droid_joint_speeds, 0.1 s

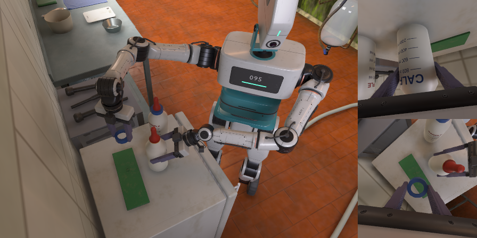R joints 121 54 -110 68 -76 101 -167, 515 -436 1121, 1 0 -100, 0 100 0, 57. L joints 72 -11 -95 74 -141 29 -140, 449 -344 956, 31 -81 -50, 93 36 0, 91. Torso joints 392. Base. Camera 1002 -19 1942, -60 -22 -77, -33 94 -1

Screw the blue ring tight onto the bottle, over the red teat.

[0.23, 0.08, 0.20, 0.67, 0.17, 0.25, 0.24, 0.65, 0.00, 0.00, 0.00, 0.00, 0.00, 0.00, 0.00, 0.36, 0.000, 0.000, 0.000, 0.00]
